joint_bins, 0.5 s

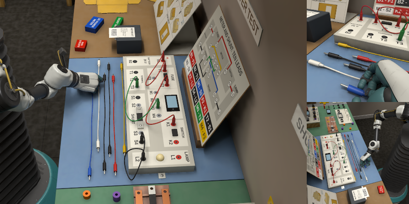R joints -47 41 110 -30 -28 127, 282 -389 -4, 45 31 -83, 60 -80 3, 6, tips 18 33 106, 18 64 108, 6 43 74, -10 41 66, -22 40 59. Torso joints 462. Base. Camera -711 -1220 1131, 63 34 -69, 50 -87 3

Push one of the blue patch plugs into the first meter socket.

128 128 128 128 128 128 21 127 129 127 128 126 127 128 128 128 128 128 127 129 127 128 128 128 128 128
